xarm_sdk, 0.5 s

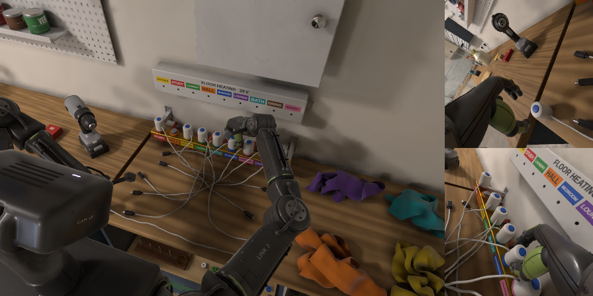R 677 -91 125, 9 13 -99, 70 70 15, 27, tips 14 24 124, 23 67 125, 6 67 125, -10 43 56, -22 42 51. L 313 262 83, -7 21 -97, -58 -80 -13, 51, tips 14 -14 124, 23 -80 125, 6 -80 126, -10 -41 66, -22 -39 59. Base. Camera -59 -299 875, 66 22 -72, 33 -94 1
right.set_servo_cartesian([676.9, -91.1, 124.7, 171.3, -1.5, 135.4])
right.set_gripper_position(243)
right.move_thumb(14.2, 24.2, 124.0)
right.move_index(23.4, 66.8, 125.1)
right.move_middle(5.6, 66.6, 124.8)
right.move_ring(-10.0, 43.1, 56.1)
right.move_little(-22.0, 42.0, 50.9)
left.set_servo_cartesian([312.7, 261.7, 83.1, -172.2, 10.3, -34.8])
left.set_gripper_position(452)
left.move_thumb(14.4, -13.7, 123.9)
left.move_index(23.4, -79.7, 125.0)
left.move_middle(6.2, -79.7, 125.5)
left.move_ring(-9.9, -40.5, 65.9)
left.move_little(-21.6, -39.5, 59.5)
base.move(0.0, 0.0, 0.0)

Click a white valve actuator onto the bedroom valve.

right.set_servo_cartesian([676.3, -91.8, 101.9, 171.7, -1.5, 135.4])
right.set_gripper_position(114)
right.move_thumb(17.1, 54.8, 113.2)
right.move_index(21.4, 51.0, 120.2)
right.move_middle(5.4, 52.7, 119.6)
right.move_ring(-10.2, 42.5, 56.0)
right.move_little(-21.6, 42.0, 50.8)
left.set_servo_cartesian([311.9, 262.0, 83.4, -172.2, 10.3, -34.8])
left.set_gripper_position(454)
left.move_thumb(14.4, -13.0, 123.9)
left.move_index(23.6, -80.3, 124.9)
left.move_ring(-9.9, -40.5, 65.8)
left.move_little(-21.4, -39.5, 59.5)
